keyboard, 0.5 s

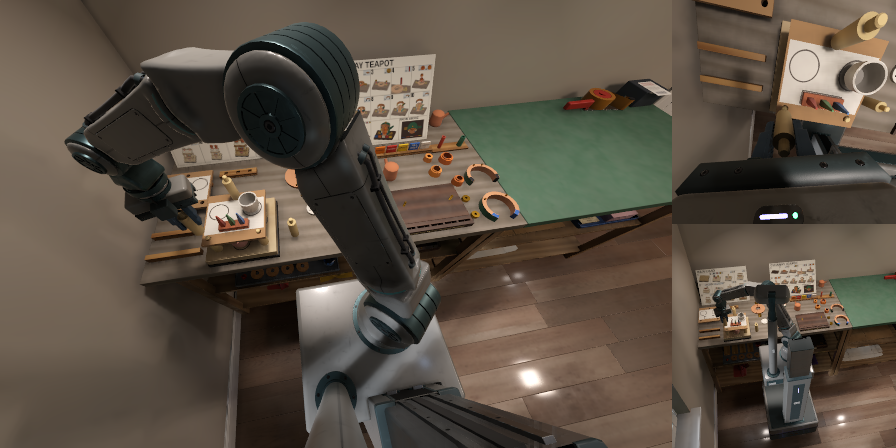R -353 461 283, 1 100 0, 91 0 42, 25. Base. Camera 1493, 0 86 52, 100 0 0

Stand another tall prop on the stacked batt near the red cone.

> f19 x10
